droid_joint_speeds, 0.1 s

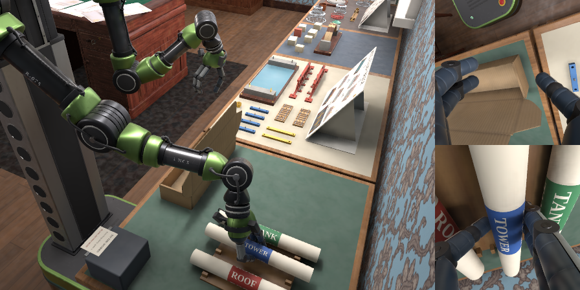R joints -11 38 46 -32 -76 -63, 743 -130 48, 33 19 -92, 1 98 21, 31, tips 0 -26 145, 12 22 157, -12 22 158. L joints 23 -3 134 -14 -112 -146, 368 334 202, -10 -29 -95, 43 85 -30, 66, tips 0 42 145, 12 -41 147, -12 -41 147. Torso joints 633. Base. Camera 880 -682 843, -33 71 -62, 90 43 2

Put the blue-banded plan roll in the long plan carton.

[-0.01, -0.05, 0.58, -0.01, -0.44, -0.32, 0.87, 0.000, 0.000, 0.000, 0.000, 0.000, 0.000, 0.000, 0.000, 0.000, 0.00, 0.00, 0.00, 0.00, 0.00, 0.00, 0.47, 0.000, 0.000, 0.000, 0.000, 0.000, 0.000, 0.000, 0.000, 0.000, 0.000, 0.000, 0.000, 0.00]
